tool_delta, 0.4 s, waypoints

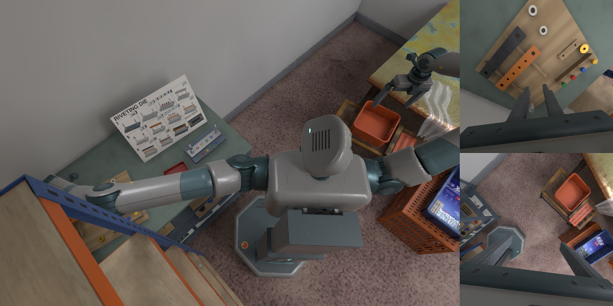R 685 939 658, 0 100 0, 100 0 -4, 128. L -676 1126 222, 0 98 -20, 100 -1 -6, 34. Base. Camera 1253, -3 91 42, 100 3 0

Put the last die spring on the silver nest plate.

R500500500 L362461565510493537500 B500500500
